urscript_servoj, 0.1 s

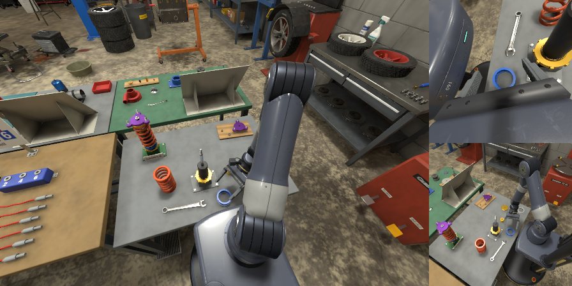R joints 28 50 117 36 59 10, 274 13 112, -26 70 -67, 94 35 0, 92. Torso joints 522. Base. Head -16 52. Camera 14 133 802, 60 -17 -79, -27 -96 0
servoj([0.4862, 0.8720, 2.0403, 0.6215, 1.0215, 0.1751])
rq_move(41)
set_torso([0.522])
set_base([0.000, 0.000, 0.0000])
set_head([-0.2719, 0.9023])

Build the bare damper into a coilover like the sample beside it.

servoj([0.4932, 1.0113, 2.0034, 0.6403, 0.9337, 0.0993])
set_base([0.000, 0.000, 0.0002])
